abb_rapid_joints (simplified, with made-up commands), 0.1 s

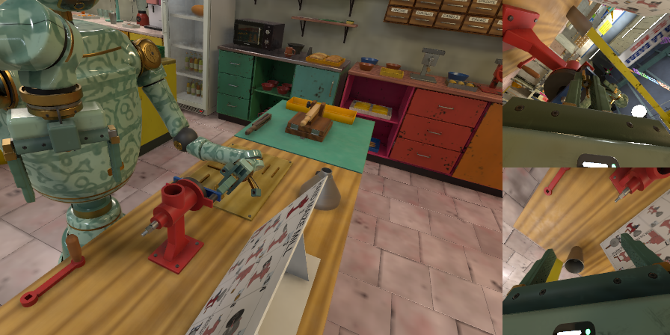R joints 136 58 -113 112 -104 114 -137, 410 -287 340, 0 0 -100, 50 87 0, 110. L joints 28 8 -10 78 130 -98 -109, 489 38 151, 1 -100 1, 51 1 86, 16. Torso joints 372. Base. Camera 799 -523 622, -32 80 -51, 90 43 10
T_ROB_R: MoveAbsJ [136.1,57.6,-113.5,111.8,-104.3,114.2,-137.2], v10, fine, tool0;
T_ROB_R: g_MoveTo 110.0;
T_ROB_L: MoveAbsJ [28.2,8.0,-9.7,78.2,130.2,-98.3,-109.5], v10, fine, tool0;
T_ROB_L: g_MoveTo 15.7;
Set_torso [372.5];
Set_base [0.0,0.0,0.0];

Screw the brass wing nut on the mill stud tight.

T_ROB_R: MoveAbsJ [136.1,57.6,-113.4,111.9,-104.3,114.2,-137.1], v10, fine, tool0;
T_ROB_L: MoveAbsJ [27.8,6.7,-7.8,78.1,129.9,-100.5,-118.6], v80, fine, tool0;
T_ROB_L: g_MoveTo 0.0;
Set_base [0.0,0.2,0.0];
